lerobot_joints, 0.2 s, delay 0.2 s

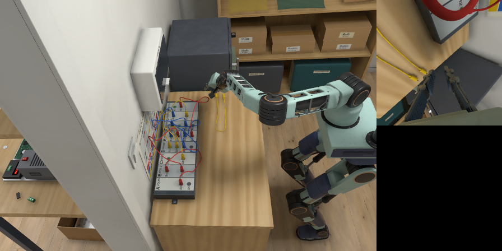R joints -33 77 -74 107 -80 -32 22, 586 -293 853, 36 -55 -75, 86 -11 49, 28. Torso joints 327. Base. Camera 506 942 2005, 12 -65 -75, -99 -7 -10
{"j1.pos": -32.7, "j2.pos": 77.0, "j3.pos": -73.7, "j4.pos": 107.1, "j5.pos": -80.0, "j6.pos": -32.1, "j7.pos": 22.2, "grip.pos": 20, "t1.pos": 327.4, "forward.pos": 0.0, "left.pos": 0.0, "turn_left.pos": 0.0}

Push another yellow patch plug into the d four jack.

{"j1.pos": -38.9, "j2.pos": 92.6, "j3.pos": -77.6, "j4.pos": 104.1, "j5.pos": -98.3, "j6.pos": -28.8, "j7.pos": 30.9, "grip.pos": 20, "t1.pos": 332.8, "forward.pos": -0.1, "left.pos": 0.1, "turn_left.pos": 0.0}
